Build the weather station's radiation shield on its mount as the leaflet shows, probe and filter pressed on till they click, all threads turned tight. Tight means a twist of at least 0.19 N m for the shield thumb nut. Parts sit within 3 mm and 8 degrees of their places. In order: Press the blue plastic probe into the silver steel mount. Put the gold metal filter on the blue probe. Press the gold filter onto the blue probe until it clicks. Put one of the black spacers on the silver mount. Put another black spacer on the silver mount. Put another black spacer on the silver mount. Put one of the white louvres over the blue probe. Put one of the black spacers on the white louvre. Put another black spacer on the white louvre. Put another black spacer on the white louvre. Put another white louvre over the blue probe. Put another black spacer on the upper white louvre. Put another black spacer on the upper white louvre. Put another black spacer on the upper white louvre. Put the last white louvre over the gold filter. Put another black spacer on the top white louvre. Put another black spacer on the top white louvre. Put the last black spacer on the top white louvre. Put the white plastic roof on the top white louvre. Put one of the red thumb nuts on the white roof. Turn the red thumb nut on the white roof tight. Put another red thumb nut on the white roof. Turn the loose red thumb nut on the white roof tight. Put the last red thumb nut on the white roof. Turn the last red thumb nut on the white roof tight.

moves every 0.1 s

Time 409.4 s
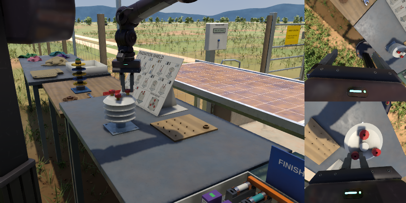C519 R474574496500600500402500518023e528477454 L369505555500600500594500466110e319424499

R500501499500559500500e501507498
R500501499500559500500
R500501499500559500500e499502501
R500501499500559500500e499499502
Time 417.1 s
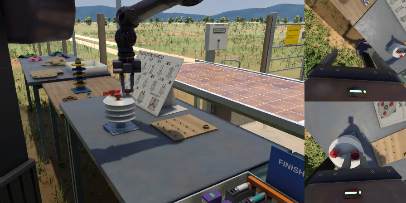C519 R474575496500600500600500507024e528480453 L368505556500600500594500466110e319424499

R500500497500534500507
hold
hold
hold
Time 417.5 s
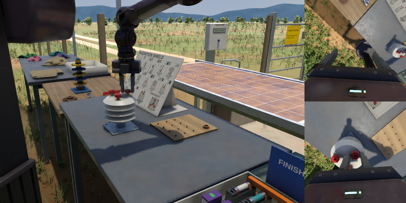C519 R474575496500600500599500487031e528479453 L368505555500600500594500466110e319424499

hold
R500499500500496500500
R500499500500476500500
R500499500500453500500
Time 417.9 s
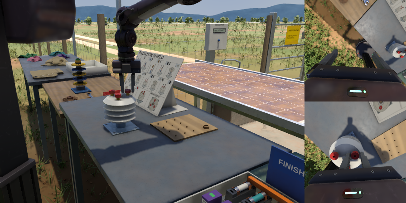C519 R475575496500600500599500513031e528479454 L369505555500600500594500466110e319424499

R500500499500443500500e498491505
R500500499500442500500
R500499499500442500500
R500499499500442500500e498490505
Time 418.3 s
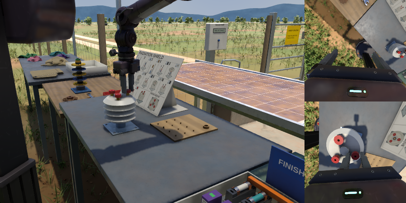C519 R474575496500600500552500585031e528475455 L369505555500600500594500466110e319424499

R500500498500442500500
R500499499501442500500
R500499499500442500500e497490505
R500499499500442500500
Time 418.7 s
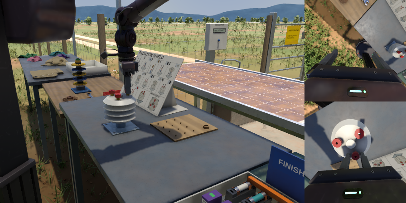C519 R474575496500600500467500594031e527471457 L369505555500600500594500466110e319424499

R501499499500442500500
R500500499500442500500e496488506
R500500499500442500500
R500500499500442500500
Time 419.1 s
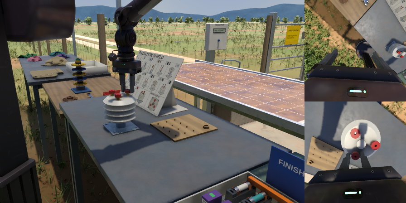C519 R475575496500600500406500533031e525466459 L369505555500600500594500466110e319423499

R500499498500442501500e499501500
R500499498500443501500
R501499499501442500500e501502499
R500499499501442500500
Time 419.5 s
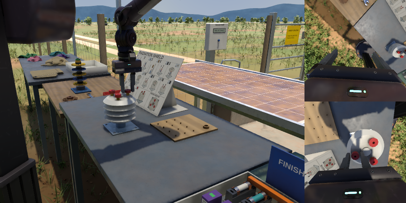C519 R474574496500600500415500448031e525466459 L369505555500600500594500466110e319424499

R500500498500442500500e499500502
R500500499500442500500e500503500
R500500499500442500500
R500499499500442500500e498500502
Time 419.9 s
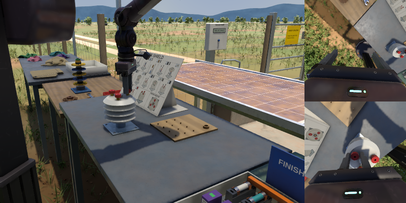C519 R474575496500600500487500401031e525465459 L369505555500600500594500466110e319424499

R500498499500442500500
R501500498500446500469
R500499499500467500500
R500500499500489500500
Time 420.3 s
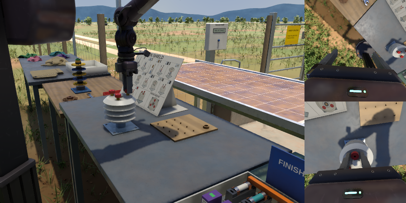C519 R474575496500600500547500412031e524463460 L369505555500600500594500466110e319424499

R500500499
hold
hold
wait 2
R500499498500525500500
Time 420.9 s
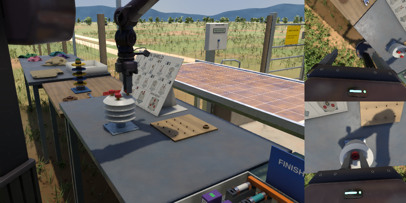C519 R474575496500600500548500412025e524463460 L368505555500600500594500466110e319424499

R500499498500549500500
R500499498500557500500
R500499498500558500500
R500499498500558500500
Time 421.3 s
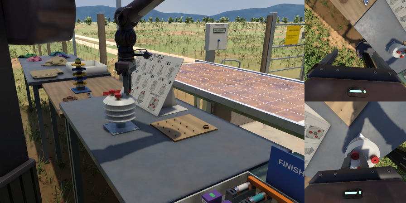C519 R474575496500600500469500405025e526469458 L369505556500600500594500466110e319424499

R500499498500558500500
R500499498500558500500e502509498
R500499498500558500500
R500499498500558500500
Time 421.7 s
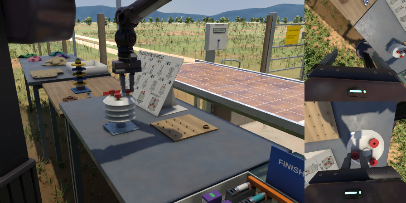C519 R474575496500600500407500464025e527473456 L369505556500600500594500466110e319424499

R500499498500559500500e501508498
R500499498500559500500
R500499498500558500500
R500499498500558500500e501507498
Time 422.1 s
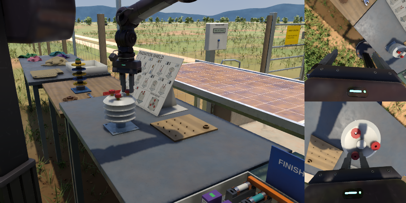C519 R474575496500600500414500550025e528477454 L369505556500600500594500466110e319424499

R500499498500558500500
R500499498500558500500
R500499498500558500500e500506499
R500499498500558500500e498498503
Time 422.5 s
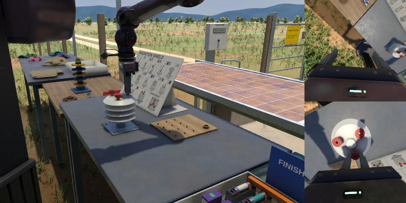C519 R474575496500600500484500599025e528480453 L369505556500600500594500466110e319424499

R500499498500558500500e499498502
R500499498500558500500
R500499498500558500500e499499502
R500499498500558500500e499496503
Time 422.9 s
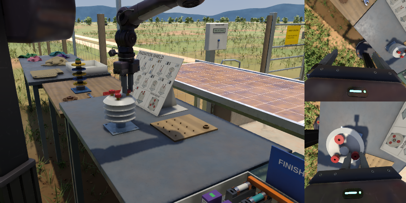C519 R474575496500600500567500574025e528480453 L369505556500600500594500466110e319424499

R500499498500558500500
R500499498500558500500e500506499
R500499498500554500510
R500499498500533500507
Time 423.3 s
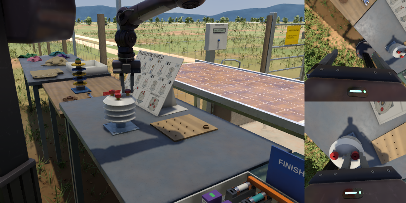C519 R474575496500600500600500497025e528482452 L369505556500600500594500466110e319424499

R500499498500511500500
hold
hold
hold
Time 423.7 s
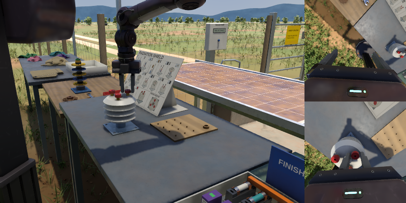C519 R474575496500600500599500487032e529482452 L369505555500600500594500466110e319424499

R501500499500496500500
R500500499500475500500e498486507
R500499499500453500500
R500499500500444500500e498485507
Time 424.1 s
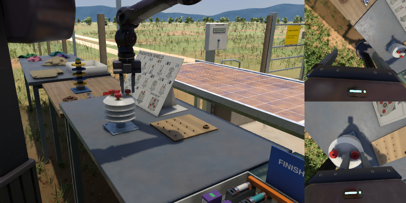C519 R475575496500600500597500524032e528478454 L369505555500600500594500466110e319424499

R500500499500443500500
R500499499500442500500
R500499498500442500500
R500499499500442500500
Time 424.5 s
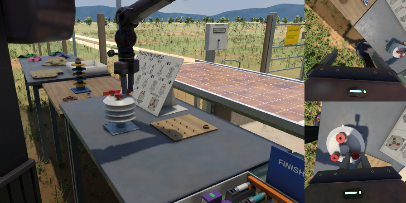C519 R475575496500600500543500590032e528474455 L368505555500600500594500466110e319424499

R500499499500442500500
R500500499500442500500
R500500499500442500500
R500499498500442501500e498489503
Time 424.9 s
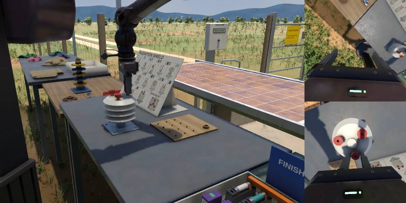C519 R475575496500600500457501590032e527472457 L369505555500600500594500466110e319424499

R500499498500442501500
R500499499501442500500
R500499499501442500500e495490506
R500500499500442500500
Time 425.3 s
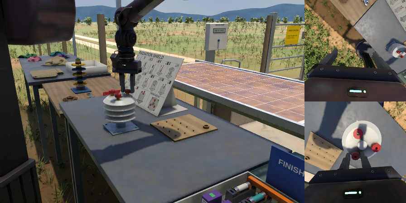C519 R474575496500600500403500523032e525467458 L369505555500600500594500466110e319424499

R500500499500442500500
R500500499500442500500e501500500
R500499499500442500500
R501499498500442500500e500503500
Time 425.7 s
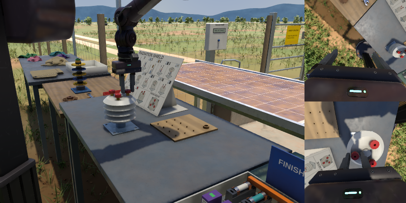C519 R474575496500600500421500439032e525465460 L368505556500600500594500466110e319423499

R501499499500442500500e502505498
R500500498500442500500
R500500499500442500500e500498501
R500499499500442501500
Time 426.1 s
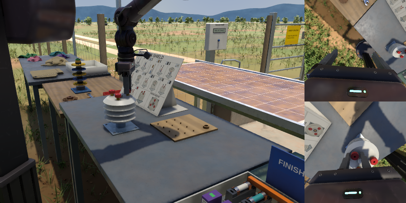C519 R475575496500600500498500400032e525466459 L369505555500600500594500466110e319424499

R500499499500446500468
R500499499500467500500
R500500499500489500500
hold
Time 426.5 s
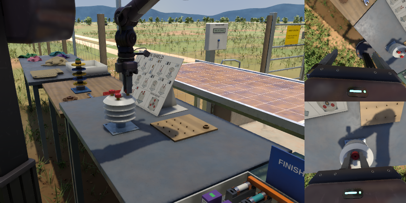C519 R474575496500600500548500412025e524464460 L368505555500600500594500466110e319424499

hold
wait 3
R500500498500525500500
R500500498500549500500
R500500498500557500500
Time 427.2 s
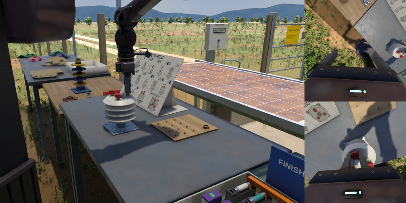C519 R474575496500600500513500401025e525466459 L369505556500600500594500466110e319424499

R500500498500558500500
R500500498500558500500
R500500498500558500500
R500500498500558500500e502509498
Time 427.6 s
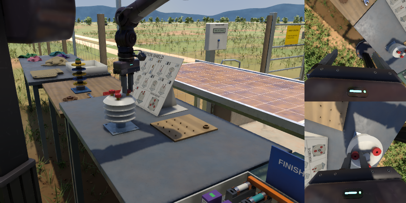C519 R474575496500600500431500427025e527472457 L368505556500600500594500466110e319424499

R500500498500558500500
R500500498500558500500
R500500498500558500500e502506498
R500500498500558500500
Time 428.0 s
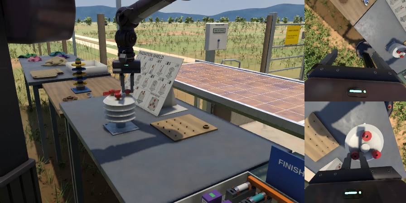C519 R474575496500600500400500508025e528475455 L369505555500600500594500466110e319424499

R500500498500558500500
R500500498500558500500
R500500498500558500500
R500500498500558500500e500506499
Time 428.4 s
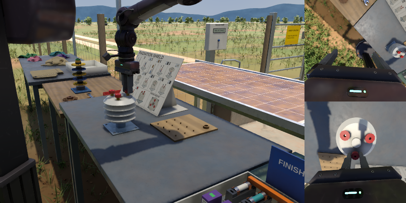C519 R474575496500600500443500582025e528479453 L369505556500600500594500466110e319424499

R500500498500558500500
R500500498500558500500e499499502
R500500498500558500500e499496503
R500500498500558500500
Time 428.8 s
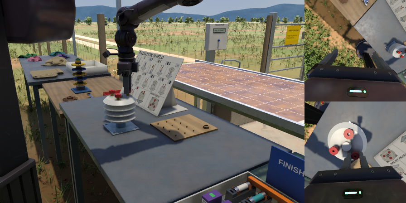C519 R474575496500600500528500596025e528479453 L368505555500600500594500466110e319424499

R500500498500558500500e499499502
R500500498500558500500
R500500498500558500500e500503500
R500500498500558500500
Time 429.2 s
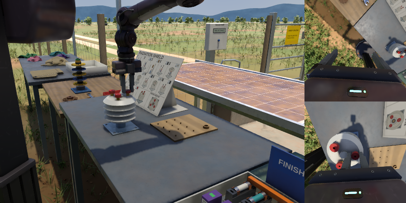C519 R474575496500600500593500538025e528480453 L369505555500600500594500466110e319424499

R500500498500554500510e500496502
R500500498500533500507
R500500498500511500500
hold
